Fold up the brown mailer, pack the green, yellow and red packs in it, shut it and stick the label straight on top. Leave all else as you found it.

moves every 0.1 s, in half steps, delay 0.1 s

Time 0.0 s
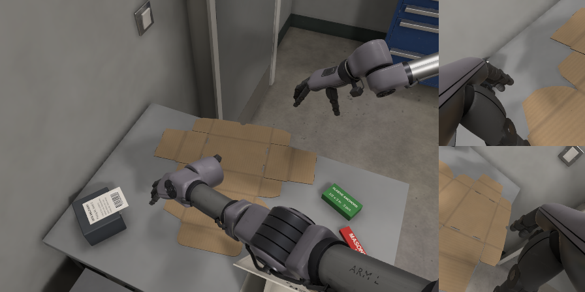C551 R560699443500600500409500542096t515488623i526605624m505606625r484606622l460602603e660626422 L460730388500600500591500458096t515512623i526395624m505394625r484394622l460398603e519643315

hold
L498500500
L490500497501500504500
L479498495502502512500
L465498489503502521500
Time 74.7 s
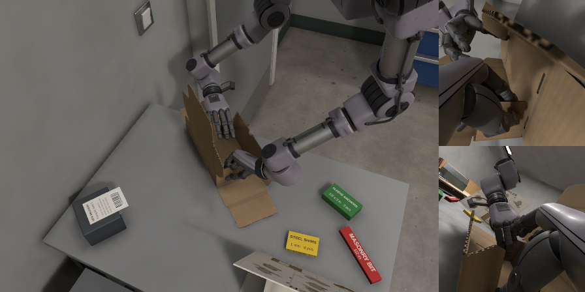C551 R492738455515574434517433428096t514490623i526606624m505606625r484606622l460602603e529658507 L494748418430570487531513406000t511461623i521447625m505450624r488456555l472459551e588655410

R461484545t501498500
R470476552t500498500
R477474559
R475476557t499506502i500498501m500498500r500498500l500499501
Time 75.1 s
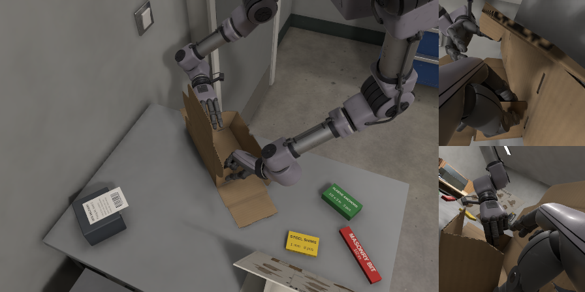C551 R483735464515574434517433428096t516488623i526606624m505606625r484606622l460602603e522656511 L494748418430570487531513406000t511461623i521447625m505450624r488456555l472459551e588655410

R468482554t500510501i500495501m500495500r500495500l501497502
R464490547500502498500t500513501i499492501m500491500r501492500l501494503
R469498534503510490500t500511500i499491500m500490500r501490500l502493504
R479506519509520483500i499490500m500489500r501489500l502492504
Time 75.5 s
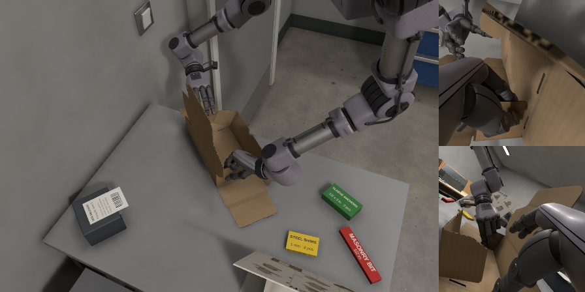C551 R477731475515574434517433428090t515496624i525600626m505602625r484601622l461599605e516653517 L494748418430570487531513406000t511461623i521447625m505450624r488456555l472459551e588655410

R484510510512526477500i499490500m500489500r501489500l502492503
R484510510510528477500t500501498i499489500m500489500r501489500l502492502
R482508509509528479500t500502499i500495500m500495500r500495500l502492501 L502530502
R484510510510528477500t500505500i500496500m500495500r500495500
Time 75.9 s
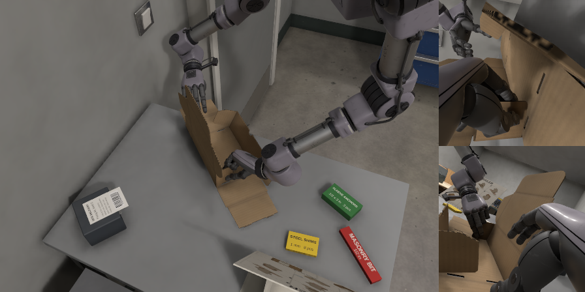C551 R473732478515576437495436423069t515504624i524587626m505588625r486588622l463588609e517653519 L494748418430570487531513406000t511461623i521447625m505450624r488456555l472459551e588655410

R487510508512526477500t500505500i500497500m500497500
R485508508511526479500t500501500i500499500m500499500
R484508510509528479500t500510500i500495500m500498500
R484510512509528479500t500501500i500499500m500499500
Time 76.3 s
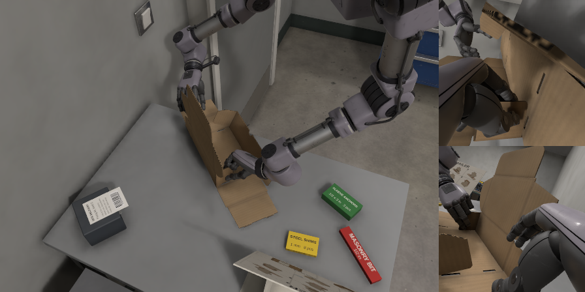C551 R470734479516578440471445422059t515509624i524583625m505583625r486583622l464583609e522654522 L494748418430570487531513406000t511461623i521447625m505450624r488456555l472459551e588655410

R484510510509526479500t500505500i500498500m500498500
R484510510509526479500t500498500i500501500m500499500
R484508510511528479500i500501500m500500499
R484510510512528477500m500501500
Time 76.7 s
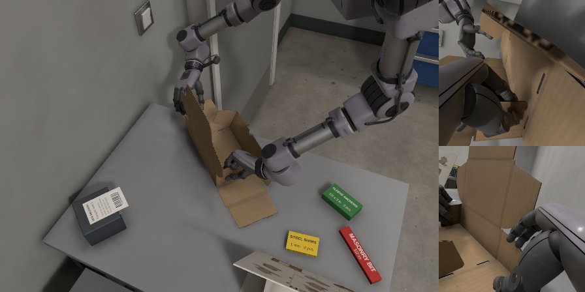C551 R466736481516579441448457427054t515513624i524581626m505582626r486583622l464583609e526654523 L494748418430570487531513406000t511461623i521447625m505450624r488456555l472459551e588655410

R485510508509526479500m500501500
R482508509509526479500
R484508510511526479500
R484508510511526479500
